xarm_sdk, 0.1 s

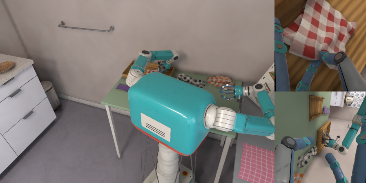R 447 -129 166, -27 91 -32, 55 42 72, 32, tips 0 -23 123, 90 0 114, 0 23 123, -96 0 108. L 552 454 68, -15 53 -84, -27 79 55, 0, tips 0 7 123, 84 0 118, 0 -6 121, -75 0 122. Base. Camera -696 -468 1095, 55 55 -62, 65 -75 -9
right.set_servo_cartesian([446.6, -129.3, 166.2, 113.7, -37.8, -178.4])
right.set_gripper_position(219)
right.move_thumb(0.0, -23.1, 122.8)
right.move_index(89.9, 0.0, 113.9)
right.move_middle(0.0, 22.8, 123.0)
right.move_ring(-96.2, 0.0, 108.3)
left.set_servo_cartesian([552.4, 454.2, 67.6, 146.7, 1.3, -161.7])
left.set_gripper_position(0)
left.move_thumb(0.0, 6.7, 122.8)
left.move_index(84.2, 0.0, 118.1)
left.move_middle(0.0, -5.6, 120.9)
left.move_ring(-75.2, 0.0, 121.7)
base.move(0.0, 0.0, 0.0)

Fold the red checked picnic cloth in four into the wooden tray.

right.set_servo_cartesian([446.5, -129.5, 166.1, 113.9, -37.7, -178.4])
right.move_thumb(0.0, -23.6, 122.9)
right.move_index(93.8, 0.0, 110.4)
right.move_middle(0.0, 22.5, 122.9)
right.move_ring(-96.2, 0.0, 108.2)
left.set_servo_cartesian([553.9, 452.1, 68.0, 146.8, 1.4, -161.7])
left.move_thumb(0.0, -24.0, 94.4)
left.move_index(85.1, 0.0, 117.7)
left.move_middle(0.0, 32.0, 80.2)
left.move_ring(-75.3, 0.0, 121.6)
